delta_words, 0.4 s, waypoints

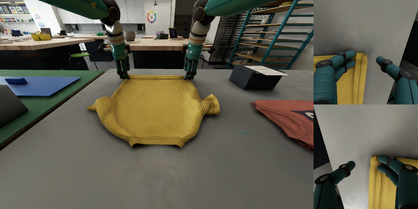R 150 166 516, 1 92 38, -1 38 -92, 48, tips 0 -32 145, 12 34 146, -12 34 146. L -149 166 518, 1 92 38, 1 -38 92, 45, tips 0 32 146, 12 -30 147, -12 -31 146. Base. Head 0 35. Camera 197, 0 57 82, 100 0 0

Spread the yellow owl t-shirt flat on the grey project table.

R down 1 away 12 tipaway 1 close 1t500499500i500499500m500501501 L right 1 up 2 away 12 tipaway 1 close 1t500500500i500500500m500500500 B500500500
